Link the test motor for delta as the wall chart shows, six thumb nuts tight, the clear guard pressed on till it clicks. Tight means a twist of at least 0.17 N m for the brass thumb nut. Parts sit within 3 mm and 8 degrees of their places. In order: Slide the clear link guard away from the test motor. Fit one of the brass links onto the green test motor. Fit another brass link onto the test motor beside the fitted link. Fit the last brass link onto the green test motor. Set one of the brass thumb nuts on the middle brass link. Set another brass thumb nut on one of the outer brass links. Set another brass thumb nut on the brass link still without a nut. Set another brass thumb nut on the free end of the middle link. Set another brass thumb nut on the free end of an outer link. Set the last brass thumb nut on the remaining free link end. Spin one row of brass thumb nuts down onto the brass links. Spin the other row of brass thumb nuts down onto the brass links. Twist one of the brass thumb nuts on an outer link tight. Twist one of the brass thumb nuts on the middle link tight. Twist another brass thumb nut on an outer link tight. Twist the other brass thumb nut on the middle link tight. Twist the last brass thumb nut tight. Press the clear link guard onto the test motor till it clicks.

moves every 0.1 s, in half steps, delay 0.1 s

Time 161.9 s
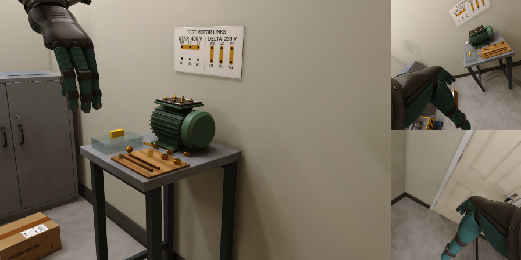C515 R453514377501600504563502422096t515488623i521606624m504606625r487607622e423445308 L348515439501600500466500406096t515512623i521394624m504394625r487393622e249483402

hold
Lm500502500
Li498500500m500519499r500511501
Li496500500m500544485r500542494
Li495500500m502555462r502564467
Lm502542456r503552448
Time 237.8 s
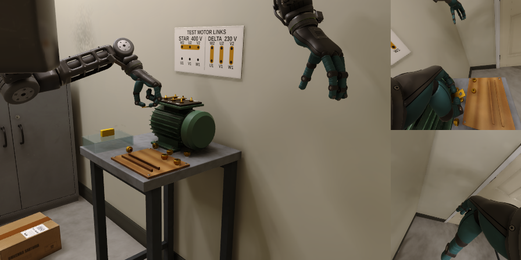C515 R571517432502600504540502408096t515488623i521606624m504606625r487607622e524448373 L461547518499598481404504527006t518469607i519442608m507455563r490457556e373522483

L563460536510534502500t501494496i502508496
L567462537510534502500t501493496i502510495
L574470539510534502500t500493495
L578478543512534500500t500492494i502512494
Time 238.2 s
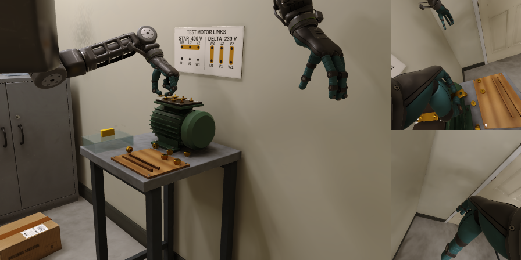C515 R571517432502600504540502408096t515488623i521606624m504606625r487607622e524448373 L474538526493599490414499552005t518468607i519441609m507455563r490457555e389513498

L574496539510528498500
L561514532508522500500
L537526519504512500500
L516526507
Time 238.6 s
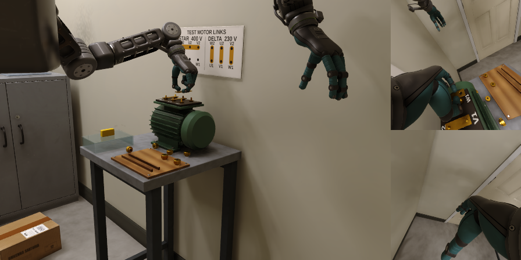C515 R571517432502600504540502408096t515488623i521606624m504606625r487607622e524448373 L489537535491600498427495569005t518468606i520441609m507455563r490457555e409507503

L504518502t499494495i500510494
Lt499498497i499507496
Lt499499498i500506497m500499500
L500500502
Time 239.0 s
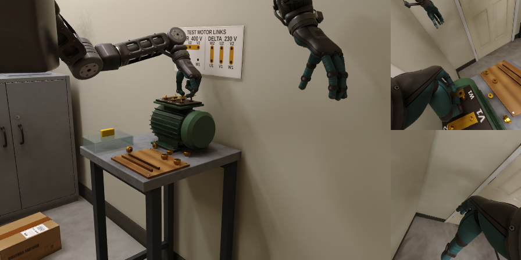C515 R571517432502600504540502408096t515488623i521606624m504606625r487607622e524448373 L491541536491600498429495570005t517468606i518440609m507455563r490457555e412507503

hold
L500500500i501507497
hold
hold
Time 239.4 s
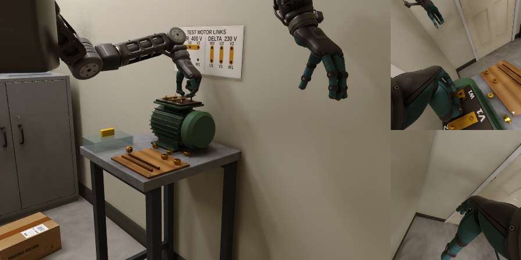C515 R571517432502600504540503408096t515488623i521606624m504606625r487607622e524448373 L491541536491600498428495570006t517468606i518441609m507455563r490457555e412507503

L496500502488496496500
L492502504476492493500
L494504504480492493500
L498506502
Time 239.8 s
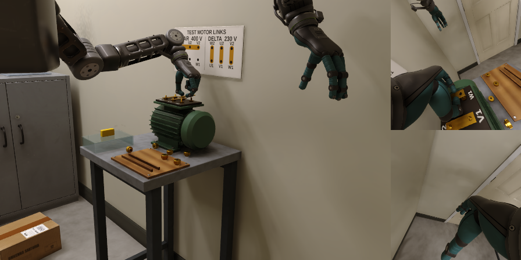C515 R571517432502600504540503408096t515488623i521606624m504606625r487607622e524448373 L491541536494599490426503568006t517469606i518441609m507455563r490457555e413507503

L500508500
L500508500
L500510500
L500510500
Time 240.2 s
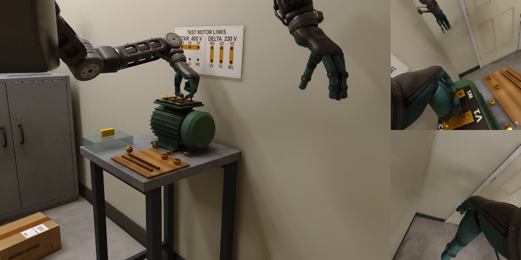C515 R571517432502600504540502408096t515488623i521606624m504606625r487607622e524448373 L491543536496599486425506566006t517469606i518441609m507455563r490457555e413508502

L502510500
L502508500
L500506500
hold
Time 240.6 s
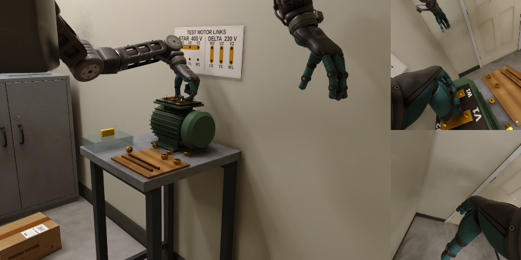C515 R571517432502600504540502408096t515488623i521606624m504606625r487607622e524448373 L491545536496599486425506566006t517469606i518441609m507455563r490457555e413508502

hold
L500502500
hold
hold
